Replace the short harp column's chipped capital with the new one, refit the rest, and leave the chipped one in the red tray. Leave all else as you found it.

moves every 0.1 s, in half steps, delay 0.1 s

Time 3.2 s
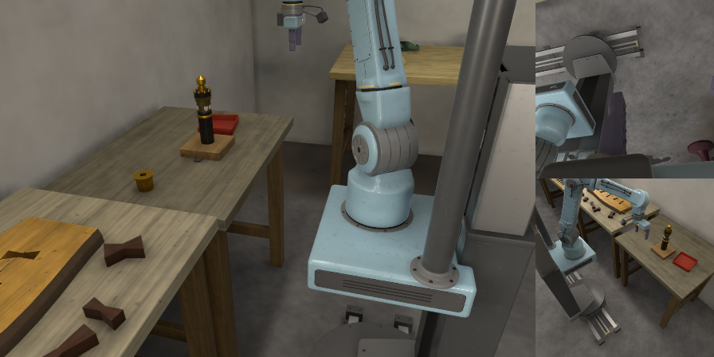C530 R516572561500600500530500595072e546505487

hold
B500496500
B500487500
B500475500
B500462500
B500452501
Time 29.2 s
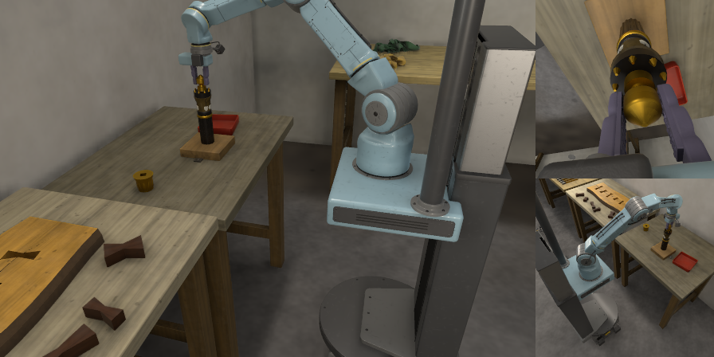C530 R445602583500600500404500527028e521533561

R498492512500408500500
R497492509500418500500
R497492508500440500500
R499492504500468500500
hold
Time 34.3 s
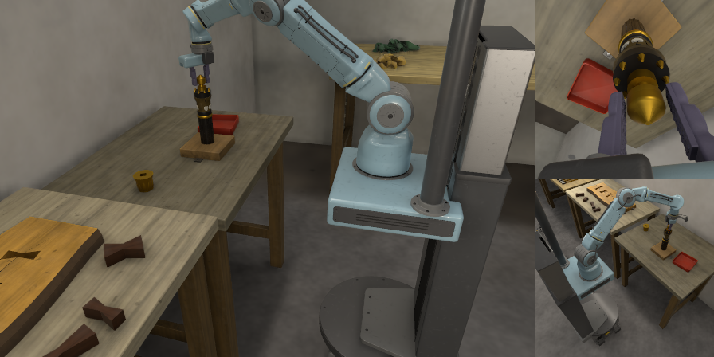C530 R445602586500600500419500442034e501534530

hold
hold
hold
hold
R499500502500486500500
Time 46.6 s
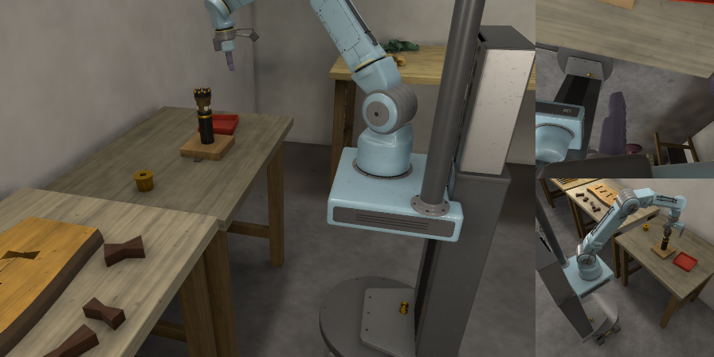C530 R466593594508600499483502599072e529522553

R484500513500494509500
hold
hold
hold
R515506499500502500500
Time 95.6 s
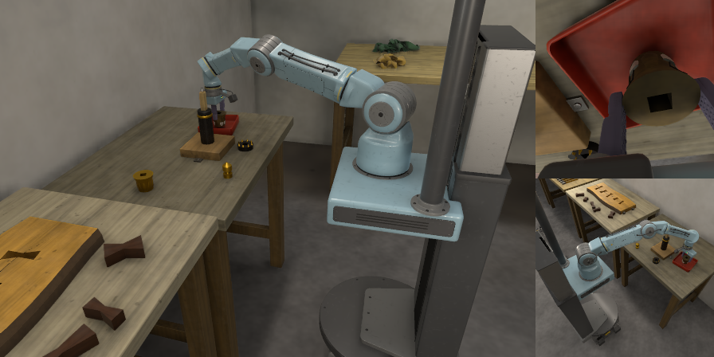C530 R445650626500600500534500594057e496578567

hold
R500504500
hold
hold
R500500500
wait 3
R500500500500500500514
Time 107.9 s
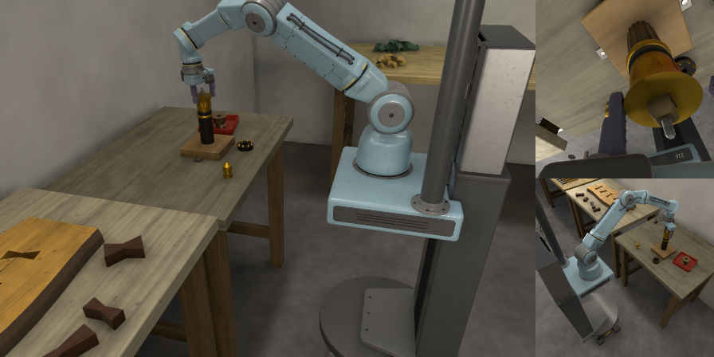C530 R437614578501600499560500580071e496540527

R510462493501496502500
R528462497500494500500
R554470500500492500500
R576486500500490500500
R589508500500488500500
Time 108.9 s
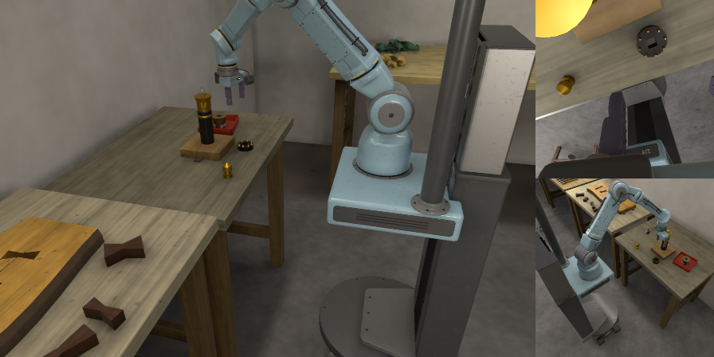C530 R466620577500600500546500589071e510524525

R525596501500488500500
R515598499500488500500
R509588500500490500500
R506578499500492500500
R502560499500494500500
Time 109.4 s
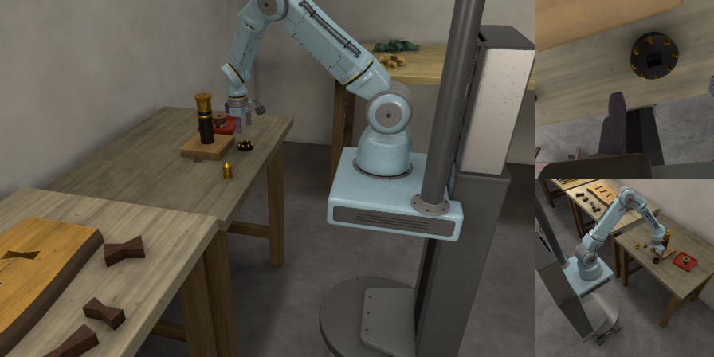C530 R471648577500600499535501594071e502535535

R500538500
R501518502
R500506500
hold
hold
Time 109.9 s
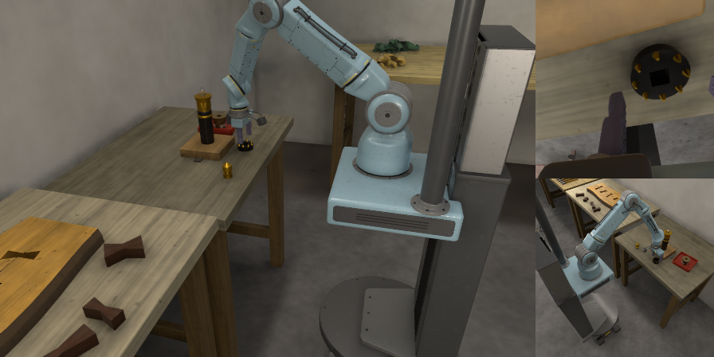C530 R471653577500600499534500594071e500538537

R500510500
R501522502
R501532502
R502534504
R503526505
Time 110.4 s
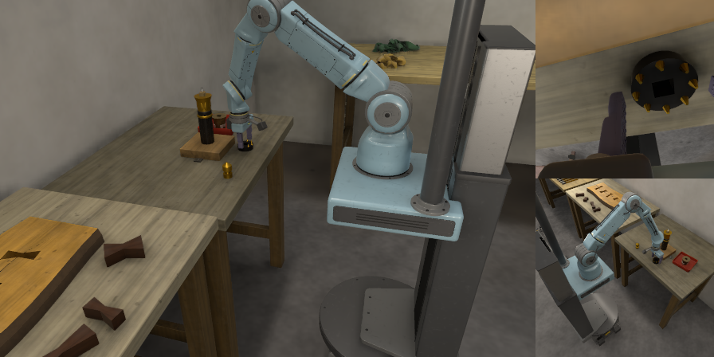C530 R471658577500600499534501594071e499540538

R504518507500498500500
hold
hold
hold
R500500500502500499489
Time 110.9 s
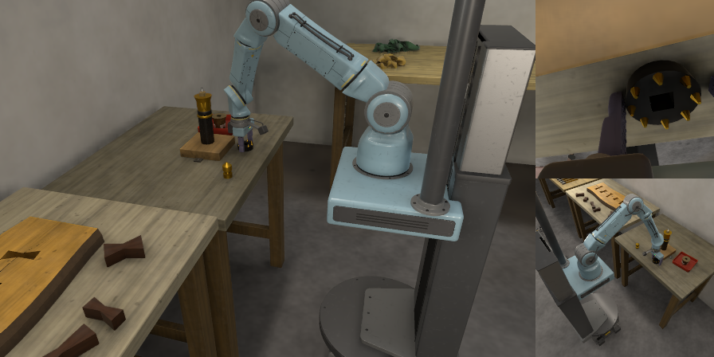C530 R472661578500600499533501594071e498543541

hold
R500500500500500500500
hold
R500500500500500500460
R500500500500500500460
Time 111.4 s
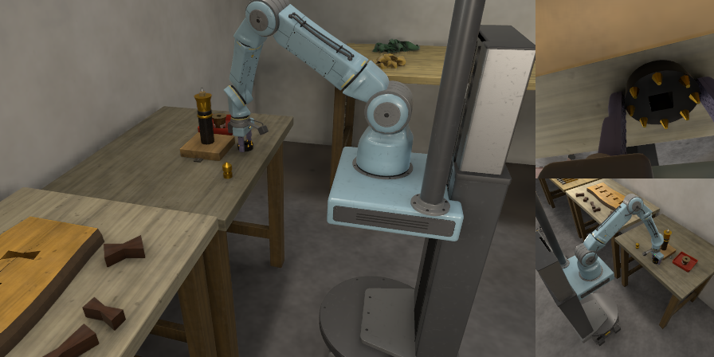C530 R472661578500600500534500594058e498543540

R500500500500500500490
R500500500500500500490
R500500500500500500490
hold
hold
hold
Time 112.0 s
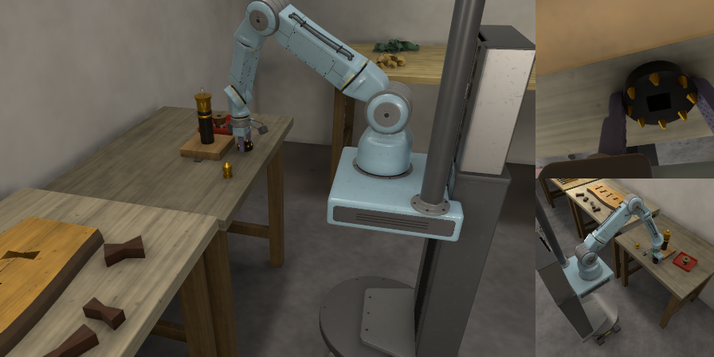C530 R472661578500600500534500594056e498543540

R500482500
R500460500
R499432498e521460471
R497412499e528450463
R496398500e535446462
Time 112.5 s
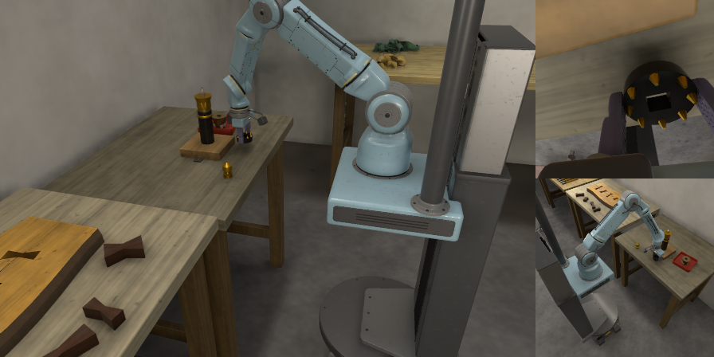C530 R472651578500600500534500594056e501538537

R494392501500502500500
R489392501
R485392501
R476394501
R468396498499502498500
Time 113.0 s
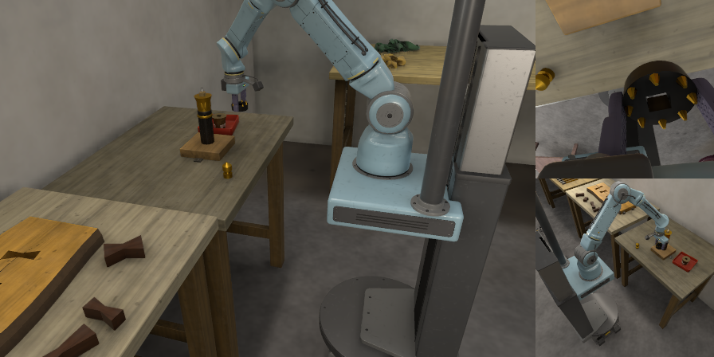C530 R469621578500600500535500594056e511524528

R454402498
R441412498
R423436498
R411464498
R411494498e445552510
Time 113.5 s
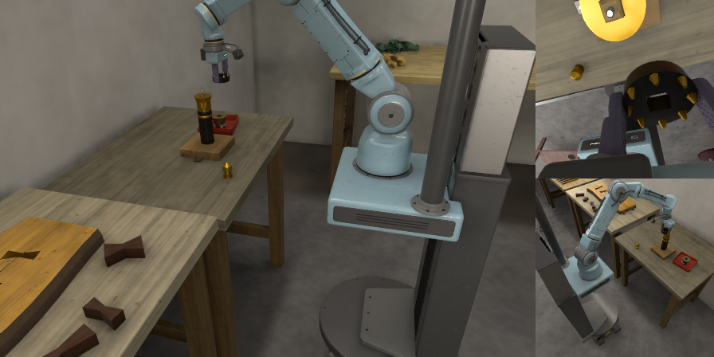C530 R453598577501600500535500593056e512522526

R425516498498502501500
R449528497
R476532501
R494520501
hold
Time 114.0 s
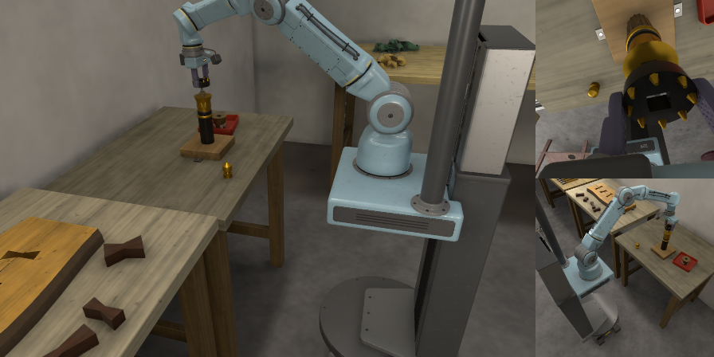C530 R439603577501600499536501593056e501534528

hold
hold
R500510500
R500522500
R500528500
R500528500
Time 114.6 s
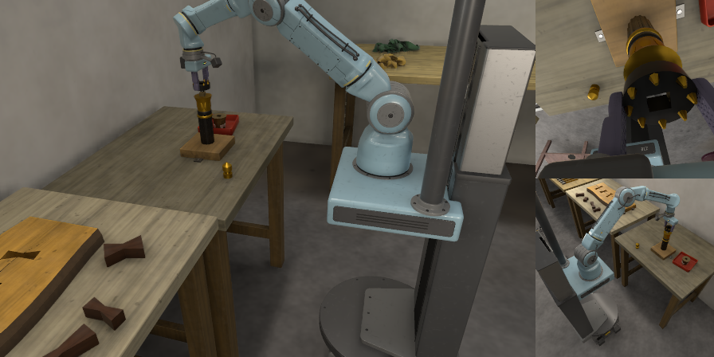C530 R439605577501600499536501593056e500535528

R500526500
R500522500
hold
R500502500
hold
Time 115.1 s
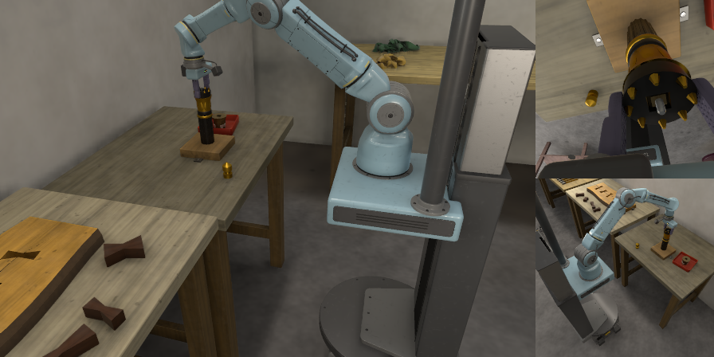C530 R439611577501600499536500593056e499536529

hold
R500502500500500500514
hold
hold
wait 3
R497484495
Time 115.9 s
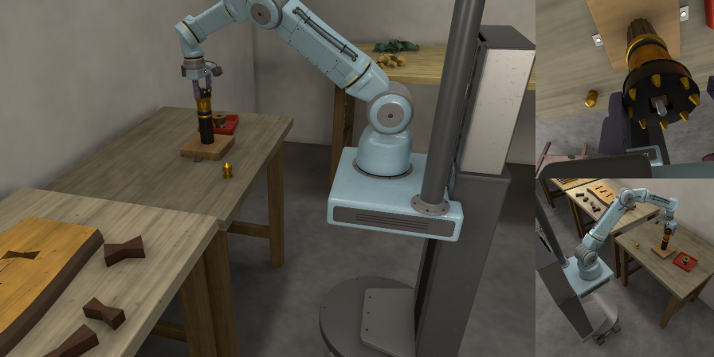C530 R439611577501600499536500593070e499536529

R497466490
R503450483
R508446476
R521454453
R534470429
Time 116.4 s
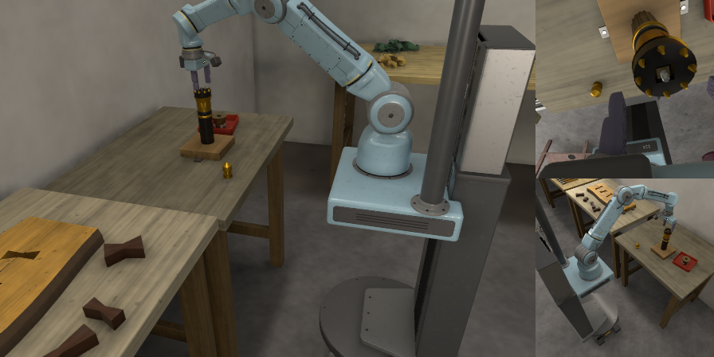C530 R439601573501600499536500593070e502532526

R541486412500498500500
R544502409500498500472e545454437
R544518409
R542534410
R537552418500498500500
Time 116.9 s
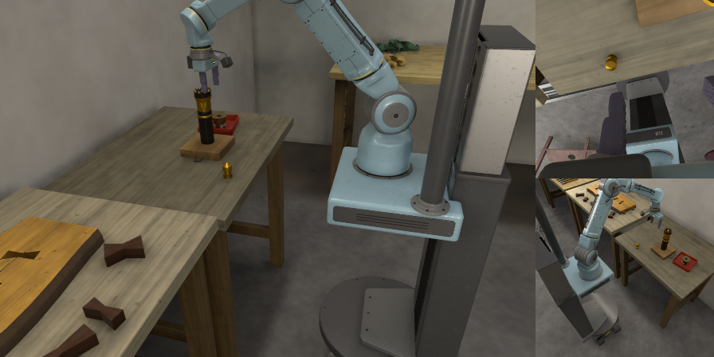C530 R450599551500600499536501593061e514519511

R533568427
R527582442
R520592456
R515598468
R512602476502498499500
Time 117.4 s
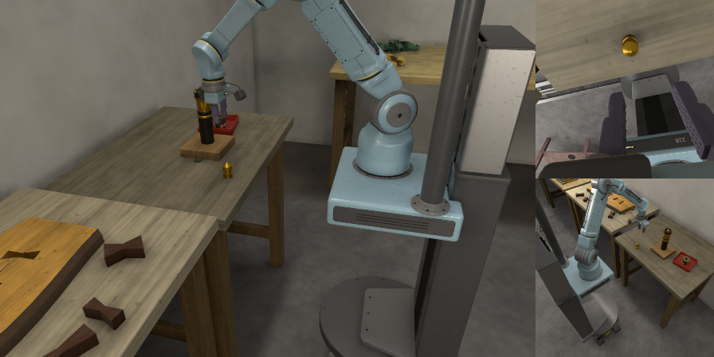C530 R458619533500600499535501594042e515518502

R507596487
R504588494e453542504
R503568496e463536503
R501544497e478524505
R501520502e489512505
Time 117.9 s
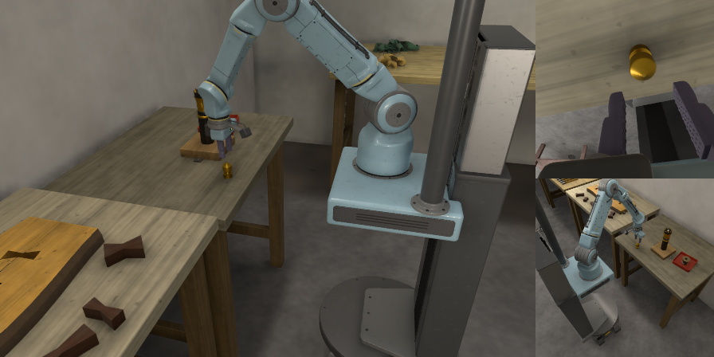C530 R460644529501600500534500594042e503529502

Re496502502
hold
hold
R500514500
R500530500
